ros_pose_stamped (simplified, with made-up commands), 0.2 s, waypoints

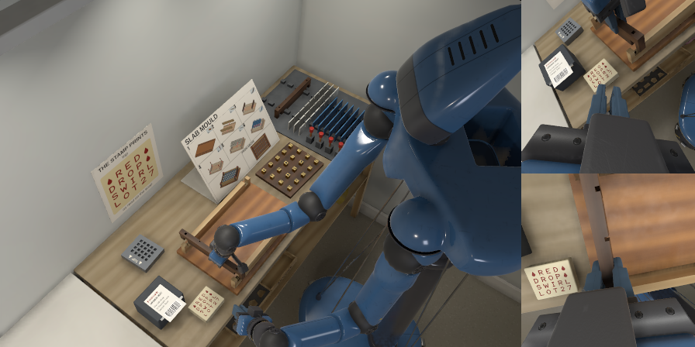R 557 17 106, 12 -21 -97, -57 -82 10, 18. L 489 222 173, 44 -65 -62, -88 -18 -45, 10. Base. Camera 436 804 1580, 0 -62 -79, -100 -2 2
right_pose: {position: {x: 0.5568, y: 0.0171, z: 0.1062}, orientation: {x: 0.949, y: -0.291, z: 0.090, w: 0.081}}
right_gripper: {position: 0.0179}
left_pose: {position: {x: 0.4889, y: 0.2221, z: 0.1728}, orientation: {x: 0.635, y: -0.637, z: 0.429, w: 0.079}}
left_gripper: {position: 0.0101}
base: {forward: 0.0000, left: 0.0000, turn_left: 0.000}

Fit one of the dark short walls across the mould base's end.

right_pose: {position: {x: 0.5570, y: 0.0172, z: 0.1029}, orientation: {x: 0.949, y: -0.291, z: 0.091, w: 0.081}}
right_gripper: {position: 0.0000}
left_pose: {position: {x: 0.4889, y: 0.2223, z: 0.1727}, orientation: {x: 0.635, y: -0.637, z: 0.430, w: 0.079}}
base: {forward: 0.0001, left: 0.0001, turn_left: 0.000}
